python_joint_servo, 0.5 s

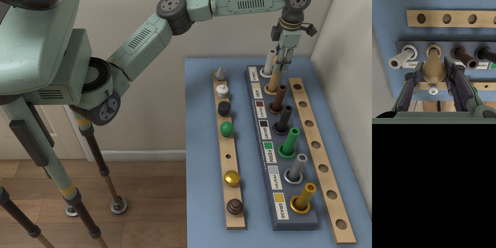R joints -54 107 81 66 78 104 -15, 800 203 178, 1 0 -100, 0 -100 0, 42. Torso joints 619. Base. Camera 475 -631 901, 1 62 -78, 100 -1 0
arm.servo_j([-0.945, 1.859, 1.416, 1.155, 1.367, 1.817, -0.261])
arm.gripper.move(0.042)
torso.move(0.619)
base.move(0.000, 0.000, 0.000)

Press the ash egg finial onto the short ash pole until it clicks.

arm.servo_j([-0.937, 1.865, 1.419, 1.140, 1.364, 1.827, -0.254])
arm.gripper.move(0.061)
